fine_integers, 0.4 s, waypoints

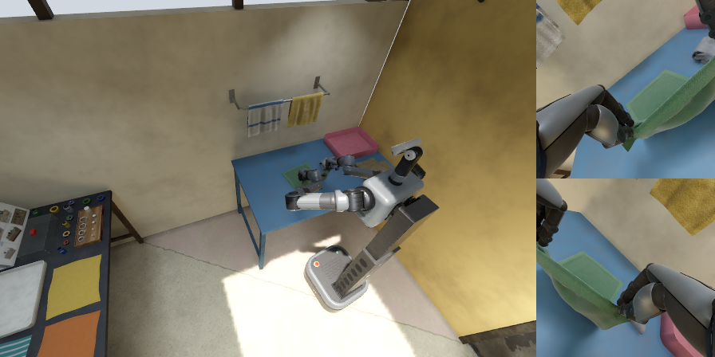R 542 -93 197, 12 0 -99, 99 9 12, 0, tips 15 38 124, 24 49 125, 6 50 126, -13 47 121. L 555 114 168, 12 -1 -99, -99 9 -12, 0, tips 15 -36 123, 24 -52 125, 6 -51 125, -13 -47 121. Base. Camera -289 944 1469, 56 -34 -75, -48 -88 5
54192,-9301,19655,20669,22515,1260,0,1532,3848,12361,2367,4939,12453,560,4989,12572,-1259,4742,12120,55474,11372,16807,-20576,22640,-1360,0,1462,-3610,12317,2386,-5159,12529,560,-5081,12545,-1259,-4732,12106,0,0,0

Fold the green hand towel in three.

50237,-9283,15083,20543,22264,1716,0,2267,7812,10135,2183,2623,11215,560,3554,11768,-1313,4731,12122,51997,11407,12772,-20744,22802,-1053,0,2270,-7606,10153,2180,-2396,11109,560,-3657,11708,-1267,-4725,12107,-16,0,10
